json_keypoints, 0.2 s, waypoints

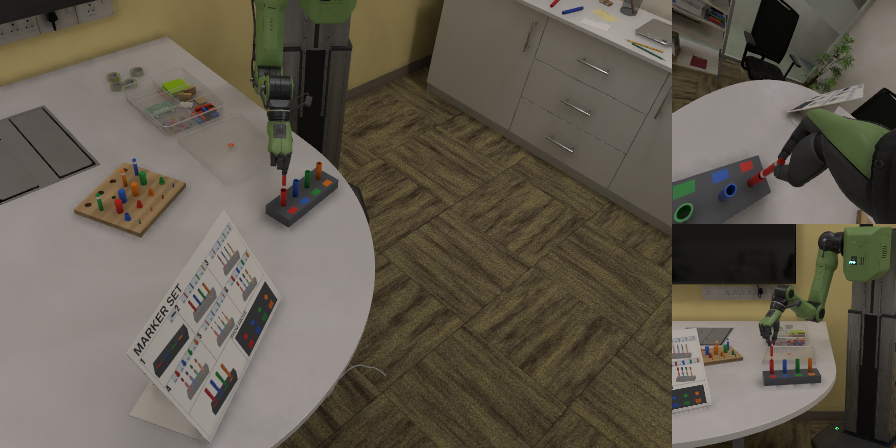R 546 -183 173, 0 0 -100, 99 -10 0, 1, tips 15 34 124, 16 56 125, 6 44 63, -10 42 56. Base. Camera 1829 -356 1247, -69 18 -70, 18 98 8
{"arm": {"points": [546.5, -183.0, 292.6, 536.2, -181.6, 172.6, 556.7, -183.7, 172.6], "thumb": [15.0, 34.4, 123.8], "index": [16.1, 55.8, 125.1], "middle": [6.4, 44.3, 63.0], "ring": [-10.1, 42.2, 55.8]}, "base": [0.0, 0.0, 0.000]}

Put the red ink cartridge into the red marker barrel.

{"arm": {"points": [546.3, -183.0, 286.5, 536.4, -181.8, 166.5, 556.6, -183.8, 166.5], "thumb": [15.9, 45.8, 120.7], "index": [18.0, 44.3, 121.3], "middle": [6.3, 44.3, 62.8], "ring": [-10.1, 42.3, 55.7]}}
